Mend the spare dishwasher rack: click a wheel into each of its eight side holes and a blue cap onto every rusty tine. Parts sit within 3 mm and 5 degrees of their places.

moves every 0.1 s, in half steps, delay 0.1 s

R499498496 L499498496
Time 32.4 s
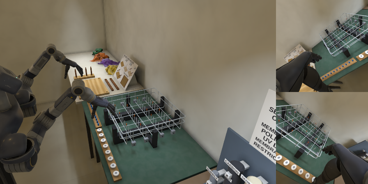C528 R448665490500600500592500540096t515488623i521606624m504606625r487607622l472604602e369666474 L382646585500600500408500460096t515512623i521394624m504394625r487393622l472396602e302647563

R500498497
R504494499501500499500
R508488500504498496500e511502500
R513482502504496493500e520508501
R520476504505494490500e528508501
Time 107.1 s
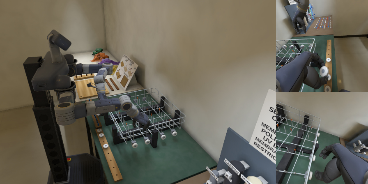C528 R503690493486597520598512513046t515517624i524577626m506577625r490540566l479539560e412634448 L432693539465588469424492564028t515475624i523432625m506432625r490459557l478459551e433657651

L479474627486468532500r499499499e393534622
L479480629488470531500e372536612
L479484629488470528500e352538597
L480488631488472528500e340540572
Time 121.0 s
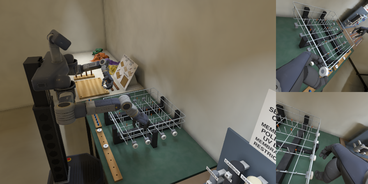C528 R503690493486597520598512513046t515517624i524577626m506577625r490540566l479539560e412634448 L434686625468533411419443508028t515475624i524433625m506432625r490457556l478458551e354677689

L527548576482458539500
L529558558482458539500
L534570537483456540500
L537578523483456540500e500516492
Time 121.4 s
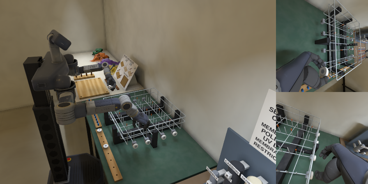C528 R503690493486597519598512513046t515517624i524577626m506577625r490540566l479539560e412634448 L442698638493512401440420494028t515475624i524433625m506432625r490457556l478458551e351680687

L541584508482456539500e506518492
L542586499482456539500
L546586490483458538500
L545584480486460535500
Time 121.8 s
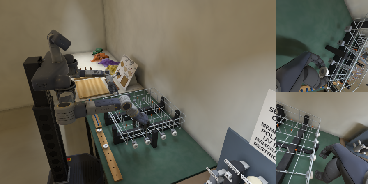C528 R503690493486597519598512513046t515517624i524577626m506577625r490540566l479539560e412634448 L452715639521502402466406491028t515475624i524433625m506432625r490457556l478458551e352684685

L536566472491472525500
L527542467494484514500e526512495
L513518479
L502504493500498503500
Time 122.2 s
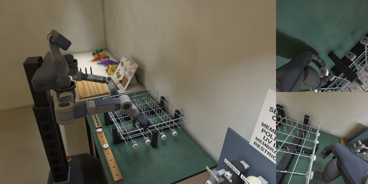C528 R503690493486597519598512513046t515517624i524577626m506577625r490540566l479539560e412634448 L460728633538499407483402494028t515475624i524433625m506432625r490457556l478458551e358689682

hold
hold
L502498487501500499500
L505498473503500500500
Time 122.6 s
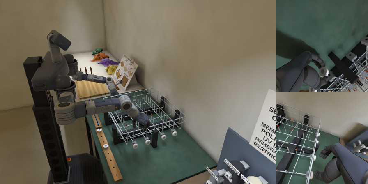C528 R503690493486597519598512513046t515517624i524577626m506577625r490540566l479539560e412634448 L461728631538500408484402493028t515475624i524433625m506432625r490457556l478458551e359689682

L505498470
L505498473
L504500477
L502500482t500486497
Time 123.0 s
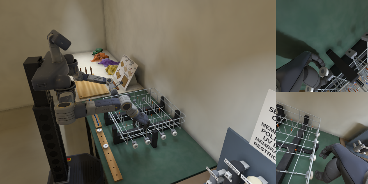C528 R503690493486597520598512513046t515517624i524577626m506577625r490540566l479539560e412634448 L462728625538501408484402492028t515475624i524433625m506432625r490457556l478458551e361690682

L502498485
L503498489
L502498493
hold
